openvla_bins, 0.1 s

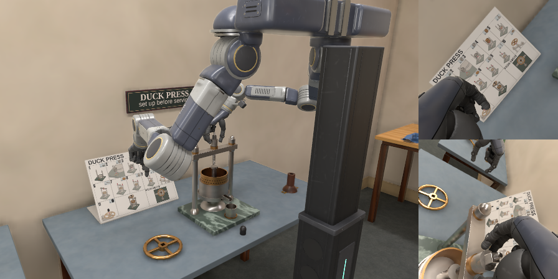R 25 2 1392, -1 96 28, -94 9 -34, 37, tips 15 21 125, 23 73 126, 6 72 126, -10 40 66, -22 39 59. L -242 116 1194, -2 96 28, 35 27 -90, 31, tips 15 -15 124, 15 -78 125, 7 -44 74, -10 -40 66, -21 -40 59. Base. Camera 740, 2 -96 -28

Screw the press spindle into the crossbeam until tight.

128 128 129 130 92 119 98 128 128 128 128 128 128 128 128 128 128 128 128 128 128 128 128 128 128 128 128 128 83 128 128 128 128 128 128 128 128 128 128 128 128 128 128 128 128 128 128
